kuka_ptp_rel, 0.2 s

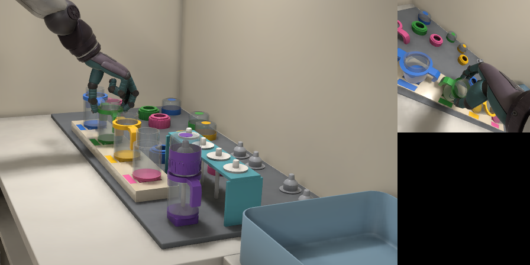R joints -7 18 4 111 -30 17 38, 547 83 921, 0 0 -100, 100 -3 0, 54, tips 15 9 125, 24 78 125, 6 78 125, -10 42 56, -22 42 51. Torso joints 598. Base. Camera 102 -1340 1315, 41 87 -29, 91 -41 4

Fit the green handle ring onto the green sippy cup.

PTP_REL {A1 0.30, A2 0.00, A3 0.31, A4 -0.03, A5 0.20, A6 -0.01, A7 -0.47}
GRIP(39.5)
SET_thumb({thumb_x -0.9, thumb_y -10.6, thumb_z 0.5})
SET_index({index_x 0.8, index_y 5.6, index_z 0.3})
SET_middle({middle_x 0.0, middle_y 5.7, middle_z 1.3})
